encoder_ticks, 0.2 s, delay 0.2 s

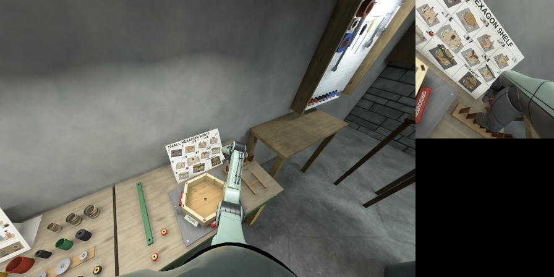R joints -13 32 72 13 -72 -44, 740 204 153, 13 -18 -98, 60 79 -7, 16, tips 19 32 148, 20 81 150, 8 52 90, -13 48 80. Torso joints 791. Base. Head 28 42. Camera 104 39 938, 66 34 -67, 46 -89 0
1897,2414,2869,2201,1229,1544,16,19,32,148,20,81,150,8,52,90,-13,48,80,791,0,0,2048,2362,2526

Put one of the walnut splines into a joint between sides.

1896,2412,2874,2200,1228,1545,16,19,31,148,19,81,150,8,52,90,-13,48,80,784,0,0,2048,2362,2526
